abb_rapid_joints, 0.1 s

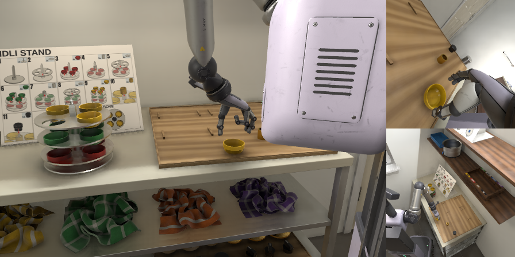R joints 137 7 -23 135 138 31 -17, 225 -335 73, 0 0 -100, -82 -57 0, 68, tips 13 -1 104, 20 79 105, 5 80 105, -8 34 55. Torso joints 796. Base. Camera 91 471 384, 28 -89 -35, -95 -30 0
MoveAbsJ [137.3,6.6,-23.1,135.0,138.3,30.9,-17.1], vmax, fine, tool0;
g_MoveTo 67.9;
Set_thumb [12.6,-1.0,104.3];
Set_index [20.2,79.5,105.5];
Set_middle [5.3,79.6,105.1];
Set_ring [-8.5,33.9,55.2];
Set_torso [796.0];
Set_base [0.0,0.0,0.0];

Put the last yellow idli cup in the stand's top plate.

MoveAbsJ [136.0,6.6,-22.9,134.6,138.2,30.1,-16.6], vmax, fine, tool0;
g_MoveTo 68.1;
Set_thumb [12.5,-1.0,104.3];
Set_index [20.2,79.3,105.4];
Set_middle [5.3,80.4,105.1];
Set_ring [-8.4,33.9,55.1];
Set_base [0.1,0.1,0.0];
